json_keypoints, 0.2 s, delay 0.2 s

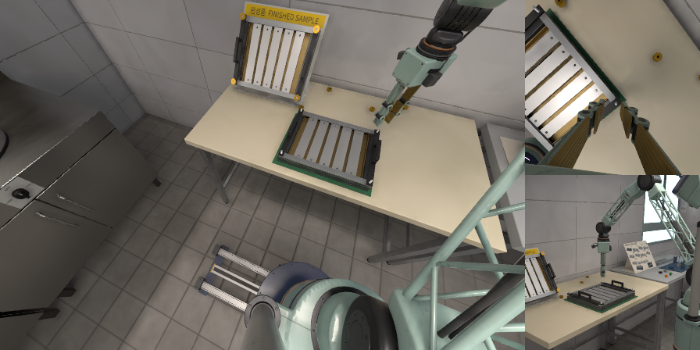R 758 7 124, -2 0 -100, 67 -74 -1, 40. Base. Camera 43 236 634, 47 20 -86, 39 -92 0
{"arm": {"points": [759.8, 6.8, 244.0, 737.5, 28.9, 124.3, 777.8, -15.8, 123.7]}, "base": [0.0, 0.0, 0.000]}

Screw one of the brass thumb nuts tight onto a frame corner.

{"arm": {"points": [854.9, 12.7, 229.1, 826.6, 21.6, 109.0, 884.0, 3.6, 109.3]}, "base": [0.0, -0.1, 0.000]}
